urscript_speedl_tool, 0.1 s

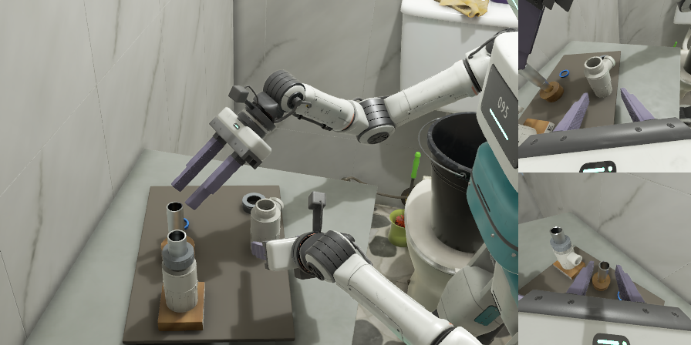R -121 694 905, -68 62 -39, -50 0 87, 52. L 50 791 870, -27 60 75, 96 7 29, 77. Base. Camera 852, 1 58 81, 100 -2 0

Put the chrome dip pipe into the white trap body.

speedl(in_tool([0.000, 0.000, 0.000, 0.00, 0.00, 0.00]), a=5) # right
rq_move(152) # right
speedl(in_tool([-0.030, -0.006, 0.038, 0.12, 0.67, -0.20]), a=5) # left
rq_move(102) # left
set_base([0.000, 0.000, 0.00])
